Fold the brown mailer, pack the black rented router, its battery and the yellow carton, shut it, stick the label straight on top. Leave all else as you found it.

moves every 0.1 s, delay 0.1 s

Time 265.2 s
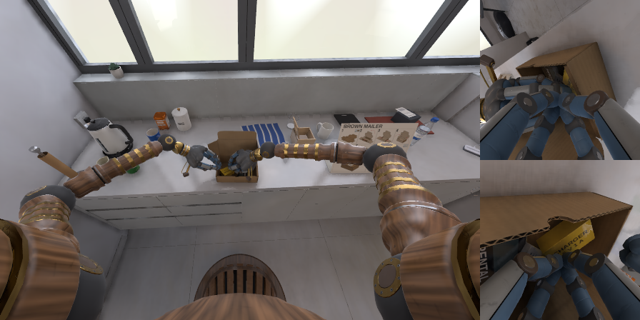C552 R491696386435574519447439559000t500495677i511504680m499514681r488503680e621603326 L469678377577564499439572466000t500508678i511499680m500489680r489499680e358614292 E500552

Rt500517489i469498478m500467477r531499479 L468478502t500507500i506499499m500495499r495500499e488487492
Rt500521485i462497470m500460469r538498471 L464479504t500506501r495499500e489488492
Rt500517489i467497477m500465476r533498477 L464479507e491489494
Rt500513492i472496481m501470480r528498482 L467478513t500500501i498500501m500502501r501500501e495488501
Rt500511494i475496485m501474484r524497485 L471478522i497501500e501487511
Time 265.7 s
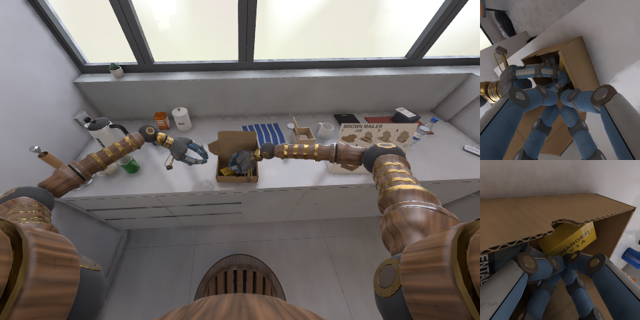C552 R491696386435574519447439559000t500497675i510505679m498513680r489503679e621603326 L450667381577564499440572466011t500515678i516498679m500485679r484498679e352607288 E500552

Rt500512493i474495484m501472483r525497484 L477479530t500498500i496501500r504501500e507487521
R500504499i472495483m501471482r527497483 L483480536t500497500i495501499m500505499r505501499e511487526
Rt500514492i471495481m501469480r528497482 L489485530t500497500m500506499r505500499e512490525
Rt500515491i469495480m502468479r530497481 L496492515t500497500i495500499r505500499
Ri468495478m502467478r531497479 Lt500496500i494499499m501505499r506500499
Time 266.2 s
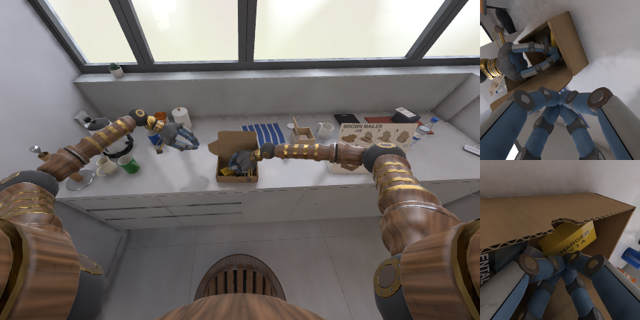C552 R491696386435574519447439559000t500498676i510506680m498513681r488503680e621603326 L441658396577564498439572466004t500512679i512500680m500488680r488500680e356601297 E500552

Rt500516489i467494477m502466477r532497478 Lt500495500
Rt500517489i466494476m502465476r533496477 Lt500495499
Rt500517488i465495475m502464475r534497476 Lt500497498i494500497m500507497r507500497
Rt500518488i464495474m501463474r535497475 Lt500495497i491500495m500510495r509500495
Rt500519487i463495473m501462472r536497474 L501500500
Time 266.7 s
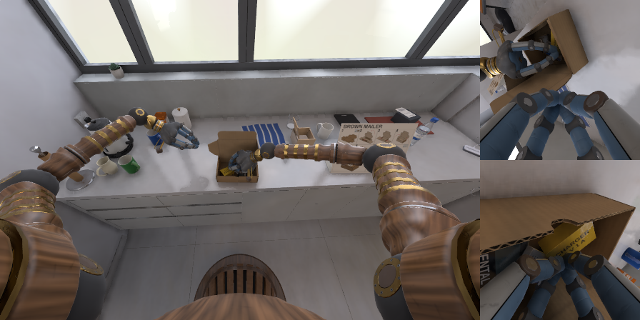C552 R492696386435574519447439559000t500498676i510506680m498513681r488504680e621603326 L441658396577564499439572466003t500511680i511499681m500489681r489500681e355601297 E500552

Rt500519486i462494472m502461471r537496473 L501500501
Rt500520486i461494471m502460470r538496472
Rt500521485i461494470m502459469r539497471
Ri460494469m502458468r539497470 Lm500509495
Rt500521484i459494468r540497469 L501500497500499500500t500496497i492500495
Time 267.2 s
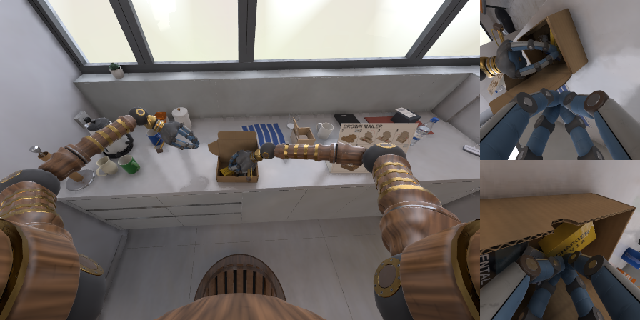C552 R492696386435574519447439559000t500498676i510506680m498513681r489504680e621603326 L442658396577564499439572466002t500511680i511499681m500489681r489500681e356601298 E500552

R499501498 L506507482500496500500
R498498497 L511515466500493500500m499508495r508501495e485512468
R497495497 L514519459500491500500i493501496e483513462
R497492497t500522484 L516519459500492500500m500508496e487513464
R496489496 L522519465500494500500r507500496e493513474
